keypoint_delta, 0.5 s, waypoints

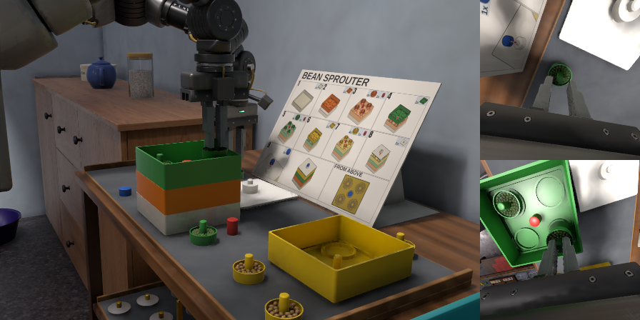R -43 177 847, 0 100 0, 88 0 48, 10. L -10 270 1125, 0 100 0, -72 0 -69, 25. Camera 341, 0 24 97, 100 -1 0

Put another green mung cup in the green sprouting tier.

R500520500508500507489500497 L501500500
